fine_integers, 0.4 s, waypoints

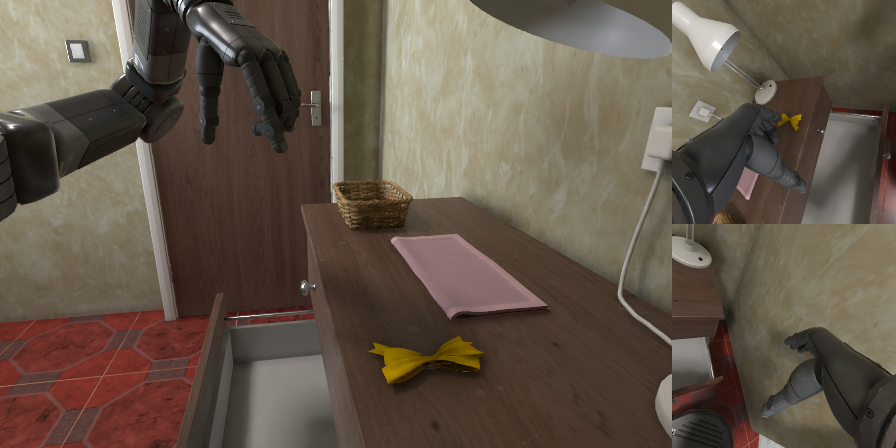R 363 65 1114, 0 0 -100, 100 0 0, 96, tips 15 -12 123, 21 106 124, 4 106 125, -13 107 122, -28 104 102. L 278 432 1039, 0 0 -100, -100 0 0, 81, tips 15 12 123, 17 -106 124, 4 -61 109, -12 -63 114, -26 -77 109. Camera 619 141 1088, -56 76 -32, 81 59 -1
36317,6511,111435,22206,22215,-12,9600,1492,-1200,12307,2112,10562,12425,393,10631,12533,-1256,10666,12164,-2816,10434,10224,27830,43157,103888,22206,-22204,25,8057,1500,1202,12307,1742,-10562,12397,440,-6149,10948,-1238,-6319,11367,-2582,-7722,10882

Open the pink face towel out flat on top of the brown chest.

36314,6508,111402,22202,22227,2,9600,1492,-1200,12307,2112,10562,12425,393,10631,12533,-1256,10666,12164,-2816,10434,10224,27813,43168,103886,22211,-22209,16,7193,1500,1197,12309,1569,-10564,12422,567,-4334,7560,-971,-3959,7036,-2141,-3910,6012
